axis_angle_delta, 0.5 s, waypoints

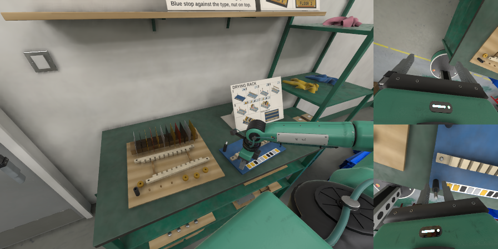R 343 -500 47, -1 0 -100, 32 -95 0, 32. L 553 287 264, 0 0 -100, 0 -100 0, 110. Base. Head -32 38. Camera 127 -46 624, 67 -41 -62, -53 -85 0

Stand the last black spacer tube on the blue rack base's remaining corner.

right position: 0.8 3.1 6.7; gripper: 3.6
left position: 0.0 0.1 0.0; rotation: 0.80 -0.59 -0.11 0.2
base: 0.0 0.0 0.0
head: 0.9 0.0
